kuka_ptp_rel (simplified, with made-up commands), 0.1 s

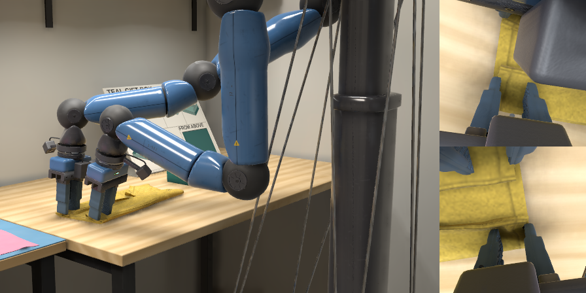R joints -48 53 30 -1 -78 -135, 513 258 21, 7 6 -100, -5 100 5, 29. L joints 9 -10 124 4 -98 -4, 419 250 23, 28 -3 -96, 6 -100 5, 29. Torso joints 622. Base. Camera -564 1299 414, 52 -84 -17, -85 -53 0

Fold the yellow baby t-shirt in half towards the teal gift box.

R: PTP_REL {A1 0.02, A2 0.52, A3 -1.33, A4 0.01, A5 0.79, A6 -0.01}
L: PTP_REL {A1 0.00, A2 0.05, A3 -0.25, A4 0.00, A5 0.17, A6 -0.01}
